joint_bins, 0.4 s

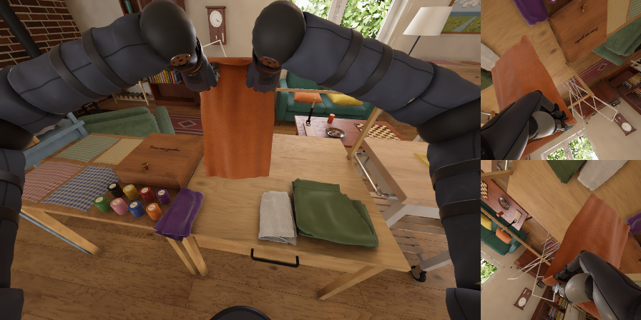R joints 108 24 -76 101 50 -93 -108, 627 -72 1348, 99 -2 17, 17 -1 -99, 0, tips 15 40 125, 22 52 126, 4 50 125, -13 48 122, -27 49 109. L joints 109 32 -76 104 53 -87 -112, 633 112 1348, 99 -2 16, -16 0 99, 0, tips 14 -44 125, 22 -54 127, 2 -53 127, -13 -48 122, -28 -49 109. Torso joints 718. Base. Head 0 41. Camera 135 0 1437, 75 0 -66, 0 -100 0

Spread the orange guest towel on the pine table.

118 121 121 94 119 150 114 0 128 128 128 128 128 128 128 128 128 128 128 128 128 128 128 115 116 122 89 119 157 109 0 128 128 128 128 128 128 128 128 128 128 128 128 128 128 128 128 128 128 128 128 128
